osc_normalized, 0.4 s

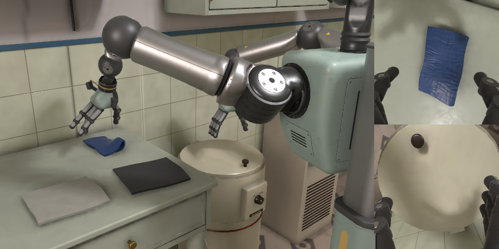R 624 20 850, 0 0 -100, 0 100 0, 126, tips 0 -75 145, 23 74 147, 0 74 147, -23 74 147. L 616 533 943, 28 15 -95, 46 -89 0, 110, tips 0 65 145, 23 -102 129, 0 -63 147, -23 -102 129. Camera -634 701 1393, 87 -34 -34, -37 -93 0

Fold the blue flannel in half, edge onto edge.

[0.000, -0.001, 0.000, 0.000, 0.000, 0.000, -1.00, 0.000, 0.000, 0.000, 0.000, 0.000, 0.000, 0.000, 0.000, 0.000, 0.000, 0.000, 0.000, 0.004, 0.014, -0.051, -0.073, 0.024, 0.289, -0.46, 0.000, -0.069, 0.001, 0.000, 0.000, 0.000, 0.000, 0.059, 0.000, 0.000, 0.000, 0.000]
